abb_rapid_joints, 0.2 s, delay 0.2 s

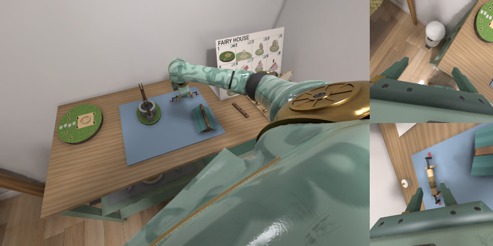R joints 46 51 -50 87 65 -99 -6, 537 -439 81, 28 -36 -89, -85 34 -41, 44. L joints 31 62 -30 121 79 -98 71, 468 337 170, 45 -1 -89, -1 -100 0, 110. Torso joints 365. Base. Camera 110 -50 592, 43 -40 -81, -68 -73 0
T_ROB_R: MoveAbsJ [46.4,50.5,-49.6,87.1,64.7,-99.2,-5.7], vmax, fine, tool0;
T_ROB_R: g_MoveTo 44.1;
T_ROB_L: MoveAbsJ [30.6,61.6,-29.5,121.4,79.3,-97.7,71.3], vmax, fine, tool0;
T_ROB_L: g_MoveTo 110.0;
Set_torso [365.1];
Set_base [0.0,0.0,0.0];

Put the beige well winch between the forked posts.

T_ROB_R: MoveAbsJ [45.6,47.0,-50.8,77.0,58.7,-89.5,-12.1], vmax, fine, tool0;
Set_base [0.1,0.0,0.0];
